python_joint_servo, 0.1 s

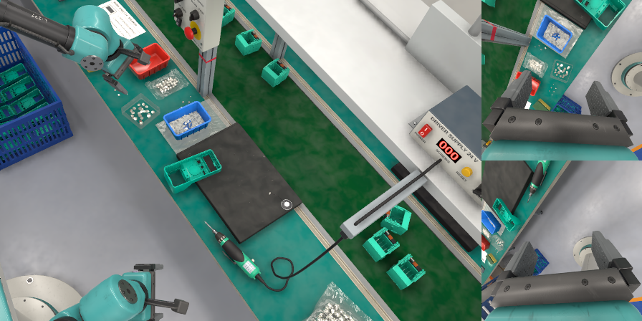R joints 8 8 146 -110 7 -56, 471 -266 247, 46 14 -88, -39 -86 -33, 94. L joints -4 23 107 -25 29 136, 646 290 293, 40 -14 -91, -83 -47 -29, 94. Camera 406 -511 1283, 34 38 -86, 87 -47 13
right.servo_j([0.133, 0.140, 2.545, -1.916, 0.119, -0.984])
right.gripper.move(0.094)
left.servo_j([-0.063, 0.400, 1.876, -0.445, 0.503, 2.378])
left.gripper.move(0.094)

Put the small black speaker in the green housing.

pass
